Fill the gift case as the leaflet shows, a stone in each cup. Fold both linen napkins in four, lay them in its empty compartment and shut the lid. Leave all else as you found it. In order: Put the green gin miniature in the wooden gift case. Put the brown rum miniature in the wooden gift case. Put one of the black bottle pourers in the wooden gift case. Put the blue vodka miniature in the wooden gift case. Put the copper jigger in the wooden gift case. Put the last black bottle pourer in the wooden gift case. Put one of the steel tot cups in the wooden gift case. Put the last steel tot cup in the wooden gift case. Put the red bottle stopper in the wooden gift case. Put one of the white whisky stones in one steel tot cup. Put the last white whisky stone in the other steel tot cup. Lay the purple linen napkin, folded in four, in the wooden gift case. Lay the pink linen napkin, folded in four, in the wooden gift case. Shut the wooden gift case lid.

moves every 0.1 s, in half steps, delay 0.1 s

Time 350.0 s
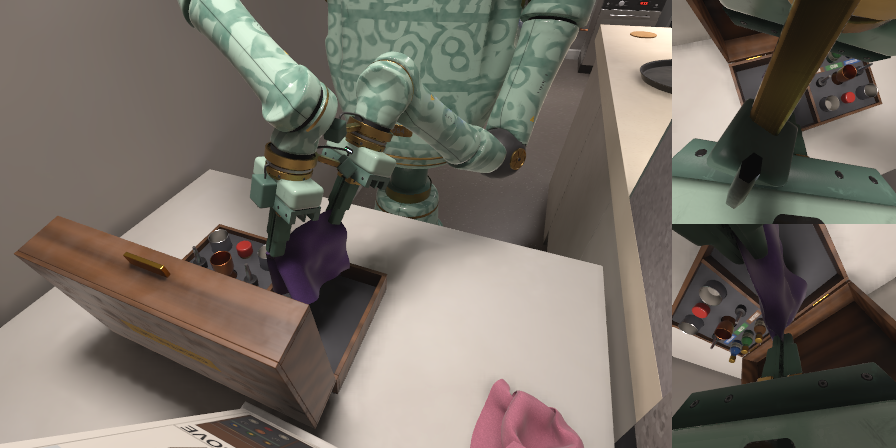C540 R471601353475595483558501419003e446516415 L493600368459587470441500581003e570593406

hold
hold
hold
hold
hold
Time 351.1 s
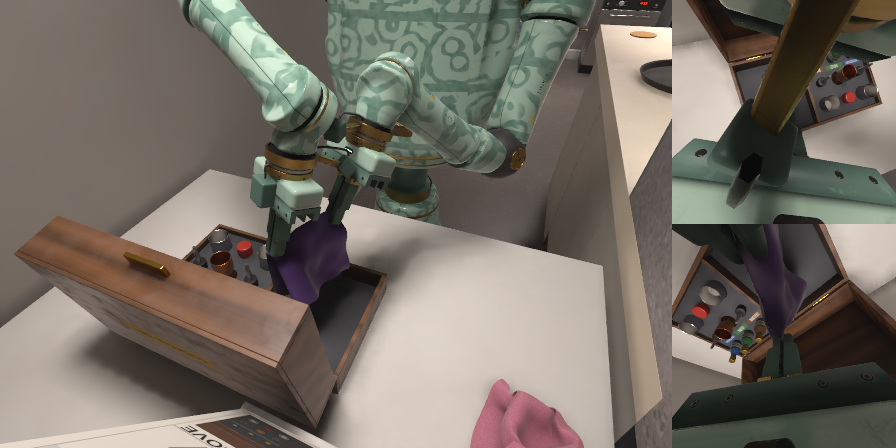C540 R471601353475595483558501419003e446516415 L493600368459587470441500581003e570593406

R498500501499506498500 L501500496497506499500
R495502498497512497500 L500502487495510498500
R494502496497516497500 L498502482494516496500
R492504495496520495500 L496502478492520495500
R492504495496522495500 L497504475492522495500
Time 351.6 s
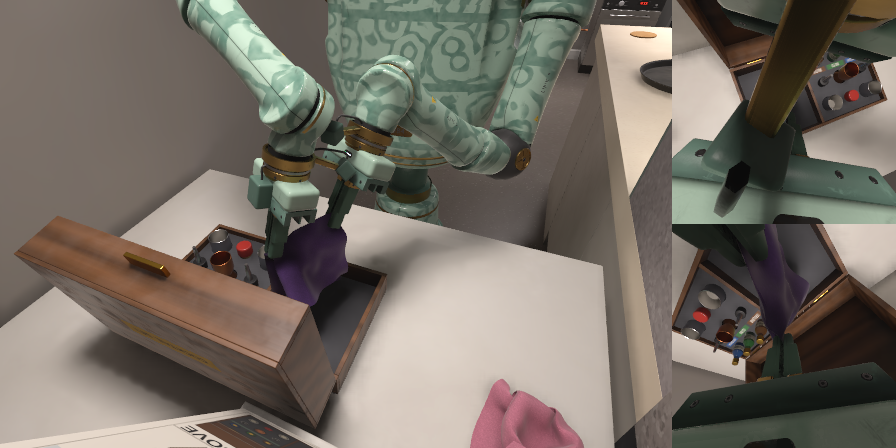C540 R470602352475595483552498414003e446517415 L492600366459587471448504585003e571592403

R492504496496522495500 L497504475492522495500
R492502496494522496500 L497502475490522495500
R492502495494522494500 L498502477490522495500
R492504495495524493500 L497504475490522495500
R492504495496524495500 L497504475492522495500
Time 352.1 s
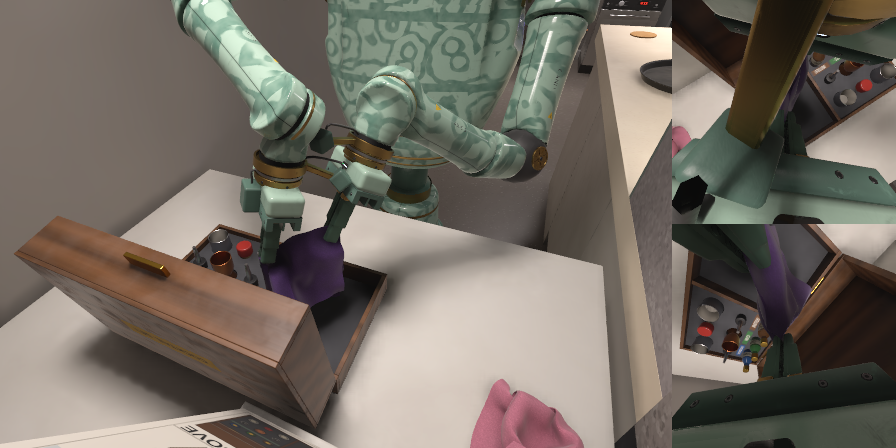C540 R467603351476596484532492406003e445520415 L491602359458586472467514593003e574589395

R492504495496522495500 L497502475492522495500
R492504495496522495500 L497502475490522495500
R492504496494522494500 L496504476490522495500
R494506496494522494500 L496506476492522495500
R494508494496522495500 L493506475492522495500
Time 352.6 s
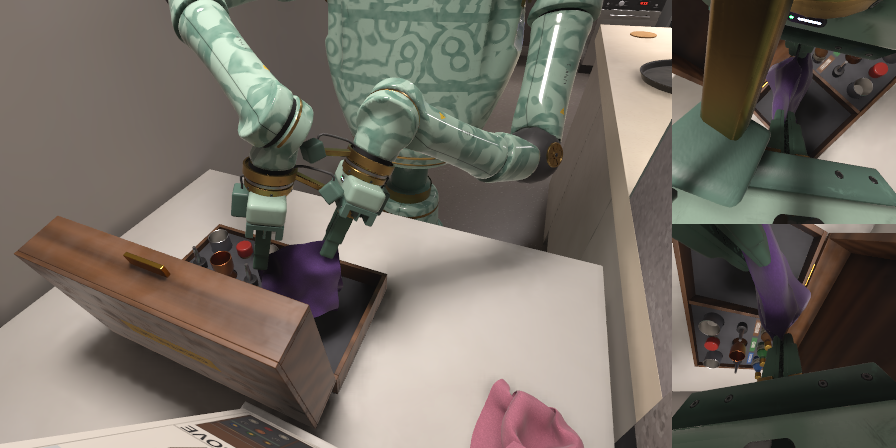C540 R465604349478596485511487401003e444522415 L490603352457586474488523596003e575585389

R495508493496522495500 L491508476490522495500
R498508494496522495500 L492508473490522495500
R496508495494522496500 L493508475492522495500
R496508495494522494500 L490508474492522495500
R494508494495522493500 L490508474490522495500
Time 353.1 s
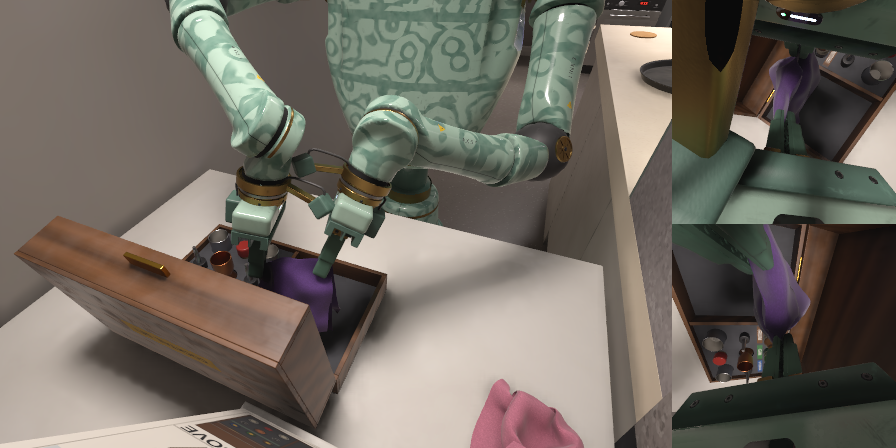C540 R463607348479597486489483402003e445526415 L488606344456587476510531595003e575580384

R494508494496522495500 L491506476490522495500
R496508495496522495500 L493508475490520495500
R495506493494522496500 L491508476490522495500
R495508493494522496500 L491508476492522495500
R496514495496518495500 L493512481494516496500
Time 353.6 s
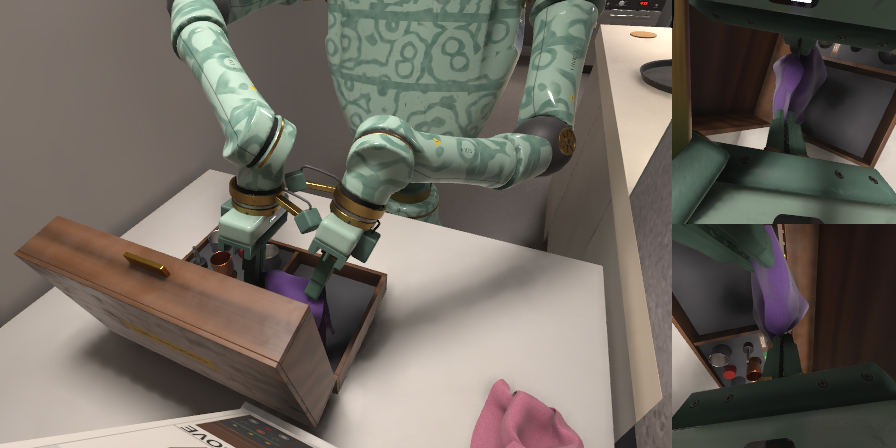C540 R462609346481597486468480407003e445529415 L486608337456587477530538587003e573576381

R497518497499512496500 L495518487495510498500
R499520496 L497520492
R499518498 L501518496
R500510500498500501500 L502512499
hold
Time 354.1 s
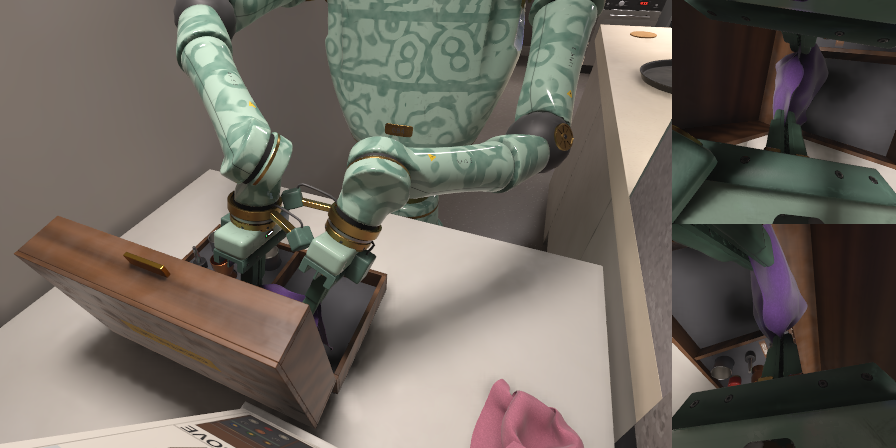C540 R461615345482597487458480411003e447533415 L484613333456587478539540583003e571574380

hold
hold
hold
hold
hold
R502504506 L502504506
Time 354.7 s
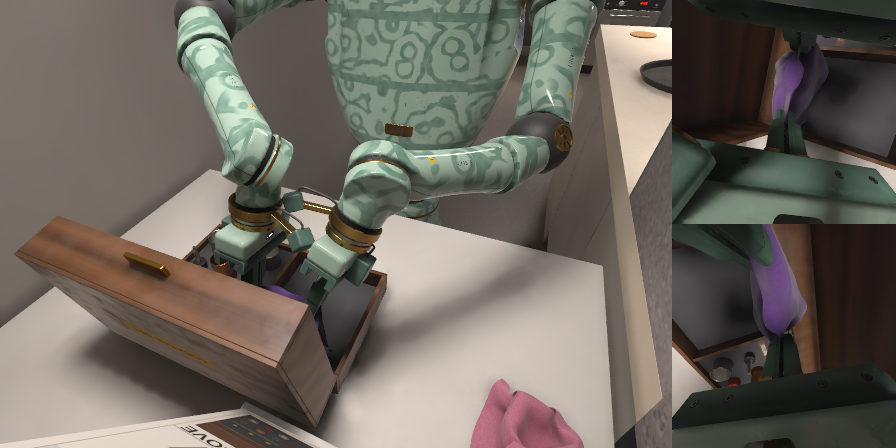C540 R461615345482597486459479411003e446533415 L484614333456587478538540583003e571575380

R505510509 L503510509500502500500
R507518514 L505516515
R507520519 L507520519
R507518521 L508518523
R511516524 L509514524
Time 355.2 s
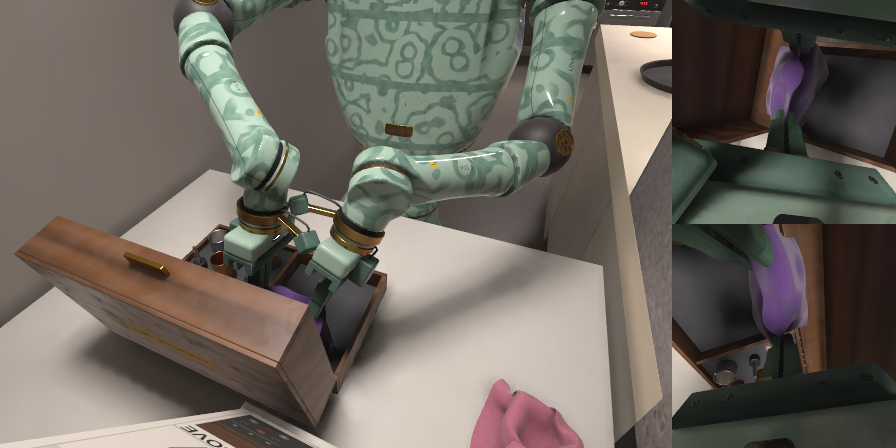C540 R462619348482597486459479411003e445535415 L486618337456587478539540583003e573577382

R511514526501500497500 L513514525
R511514526 L513514525
R511514526 L511516526
R511516526 L511516524
R511516524 L510518522
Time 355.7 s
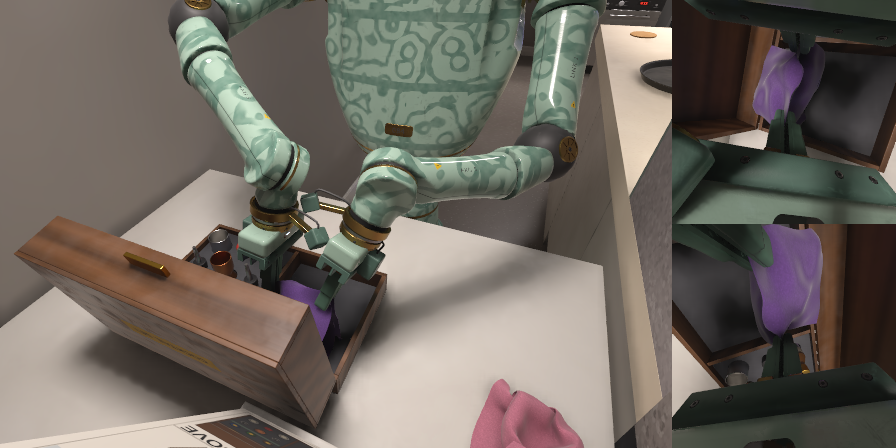C540 R465623354483597486458480411003e442536417 L489622343455587478539541583003e578582385

R510518522 L510518522
R510520522 L510520522
R510520522 L509520520
R509520520 L510520522
R509520520 L510518522
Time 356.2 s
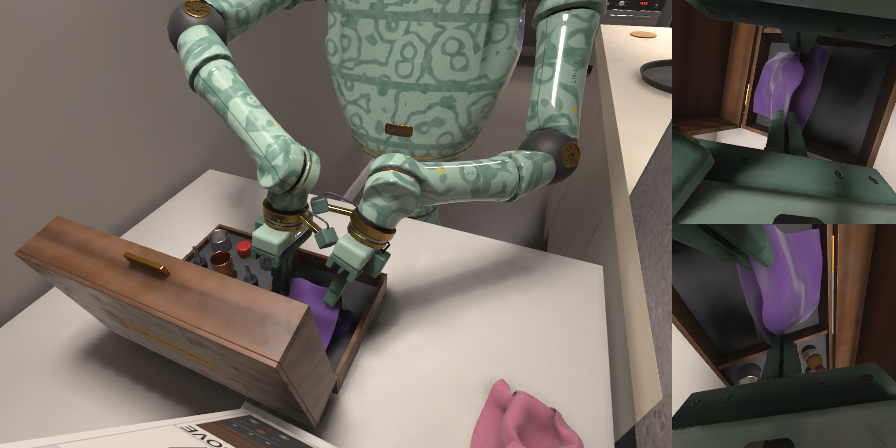C540 R468628360483597486458480411003e441539419 L491627349455587479539540583003e582585388

R510520522 L510520522
R510518522 L509520520
R510518522 L509520520
R508520523 L510518522
R508520523 L512520521
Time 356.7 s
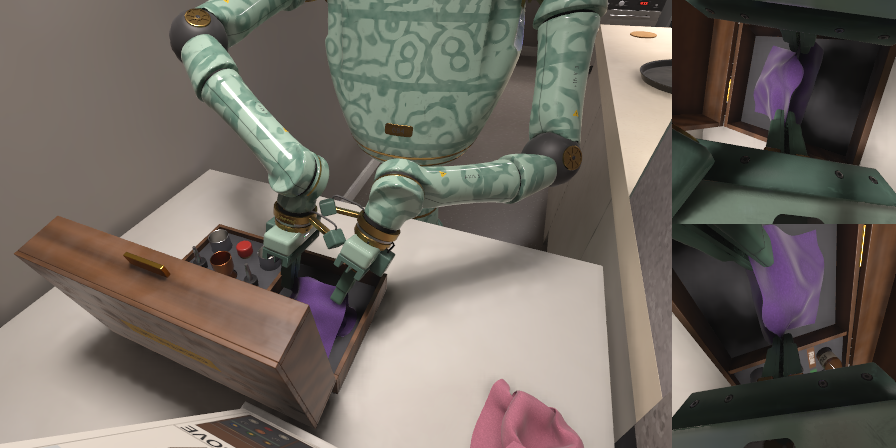C540 R471634366483598486458480411003e440542420 L494633355455587479539540583003e585589391

R510520522e502506499 L512520521
R510520522 L509520520
R509518520 L509520520
R507516519 L507516519
R508514516 L506514517
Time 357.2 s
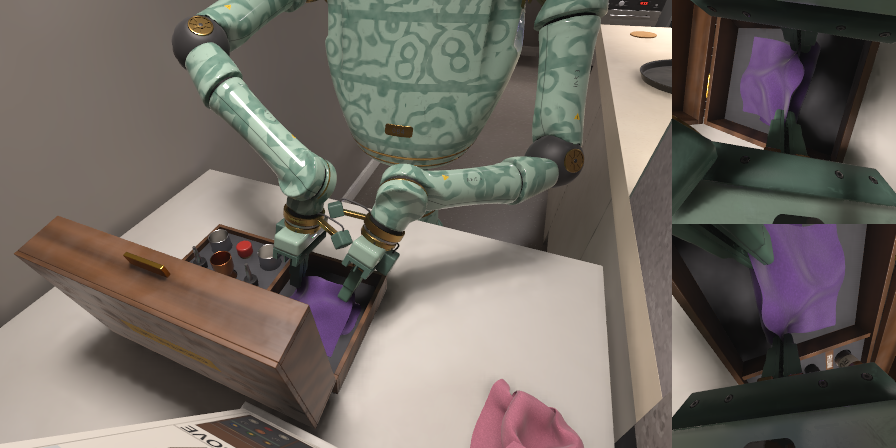C540 R473639371483598486458480411003e440544420 L497638360455587479539540583003e589592395

R507510512 L507510512
R503506509 L505508507
R501504504 L503504503
hold
L501500502
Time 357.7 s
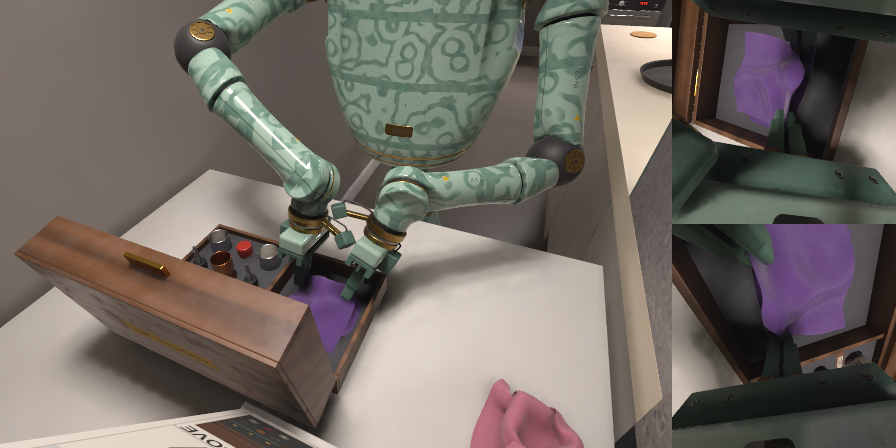C540 R475642374483598486458480411003e440546421 L498640363455587479539540583003e591593397

hold
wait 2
R501500504 L501500502
R503502508499500503500 L502502506
R502504510 L503504509
R503504509 L505506509498498501500
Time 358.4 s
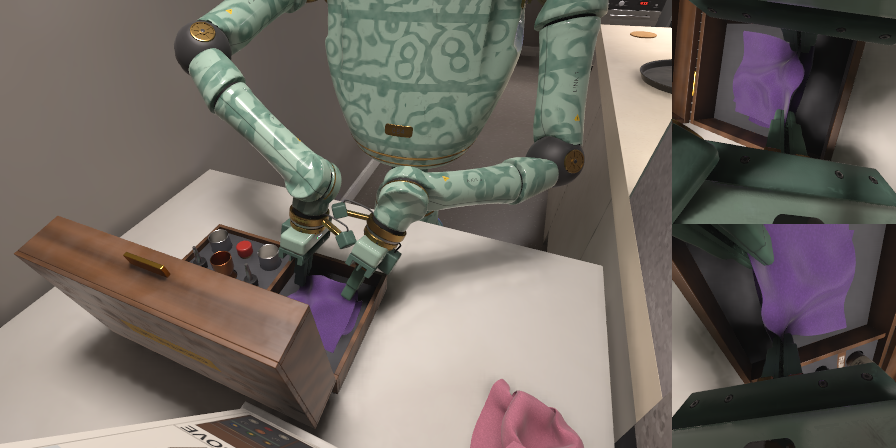C540 R475642374482597486459479411003e440546421 L498641363455587479539540583003e591593397

R503502508 L505506507
R502502506
hold
hold
R498500501500502500516 L501500502499500498515
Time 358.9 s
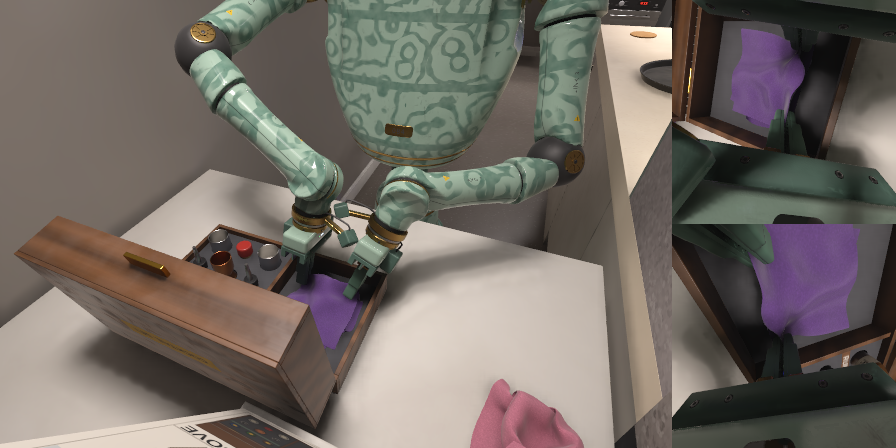C540 R475643376482597486459479411003e440547421 L499642364455587478538541583003e592594398

hold
R501500502500500500500 L499498503500500500500
hold
L500500500
R500498500
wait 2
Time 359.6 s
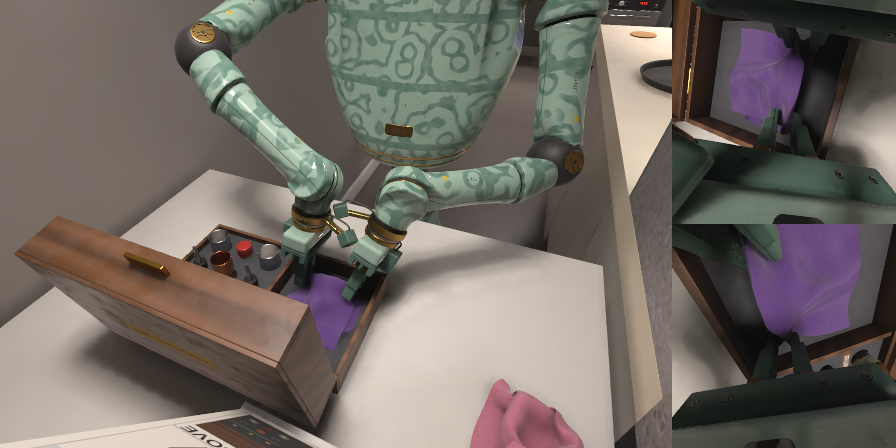C540 R475643376482597486458479412019e440547421 L499642365456587478539541583018e592594398

L501498502
R501494504 L501494504
R503488508 L505488507
R504482511 L508482510
R505480513 L509480512
R505478515 L507480514
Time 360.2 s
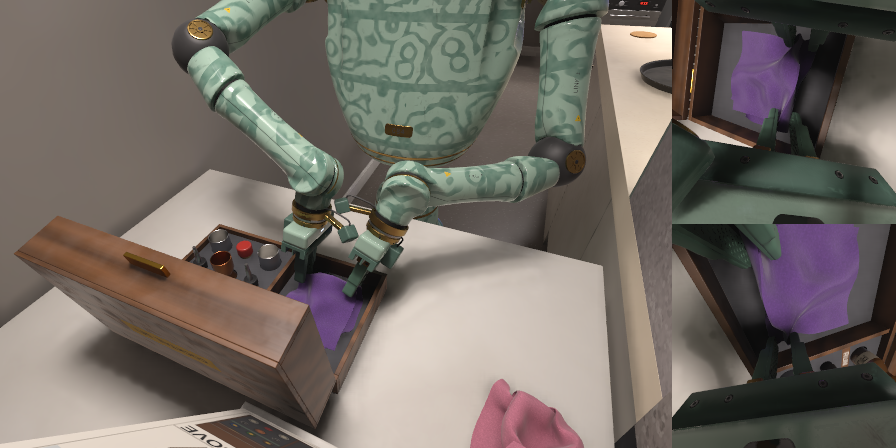C540 R476641377482597486458479412019e439545421 L500640366456587478539541583018e593594399

R507478514 L505478515
R505478515 L505478513
R505478513 L507478512
R504476511 L506478511
R505474507 L503476508
